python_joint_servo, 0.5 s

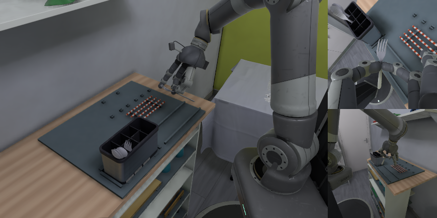R joints 51 12 -21 113 9 95 -35, 338 -313 163, 43 44 -79, 23 -90 -38, 0, tips 0 -14 158, 30 100 175, 0 7 161, -30 99 175. Torso joints 566. Base. Camera 404 475 681, -3 -80 -60, -100 2 2
arm.servo_j([0.896, 0.212, -0.364, 1.969, 0.164, 1.661, -0.604])
arm.gripper.move(0.000)
arm.move_thumb(0.000, -0.014, 0.158)
arm.move_index(0.030, 0.100, 0.175)
arm.move_middle(0.000, 0.007, 0.161)
arm.move_ring(-0.030, 0.099, 0.175)
torso.move(0.566)
base.move(0.000, 0.000, 0.000)

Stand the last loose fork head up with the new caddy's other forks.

arm.servo_j([0.856, 0.096, -0.278, 2.141, 0.312, 1.724, -0.859])
arm.move_thumb(0.000, -0.010, 0.156)
arm.move_index(0.030, 0.099, 0.175)
arm.move_middle(0.000, -0.002, 0.155)
